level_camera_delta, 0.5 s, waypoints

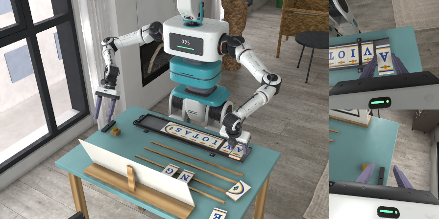R -376 1088 1690, -25 84 -49, -89 0 46, 70. L 312 1107 1414, 25 88 40, 85 0 -53, 54. Base. Camera 1168, -2 52 85, 100 4 0

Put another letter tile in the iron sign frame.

R500500500500500500500 L502507500499502500491 B500500500
